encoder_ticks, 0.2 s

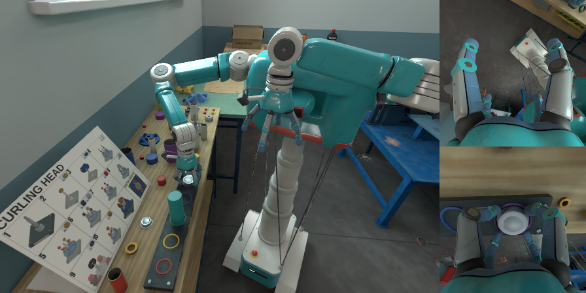R joints 55 70 -77 113 -105 68 81, 382 -327 34, -1 1 -100, -91 42 1, 57, tips 0 -35 122, 34 0 122, 0 36 123, -35 0 123. L joints 106 23 -66 78 -75 100 -10, 418 -23 356, 0 0 -100, 0 -100 0, 126, tips 0 73 123, 73 0 123, 0 -73 123, -73 0 123. Torso joints 528. Base. Camera 930 87 663, -73 -37 -57, -46 89 2
2671,2845,1169,3328,849,2824,2972,57,0,-35,122,34,0,122,0,36,123,-35,0,123,3249,2306,1296,2938,1189,3190,1933,126,0,73,123,73,0,123,0,-73,123,-73,0,123,528,0,0,2048

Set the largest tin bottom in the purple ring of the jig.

2671,2845,1169,3328,849,2824,2971,71,0,-41,122,43,0,122,0,42,123,-42,0,123,3249,2306,1296,2938,1189,3190,1933,126,0,73,123,73,0,123,0,-73,123,-73,0,123,528,0,0,2048
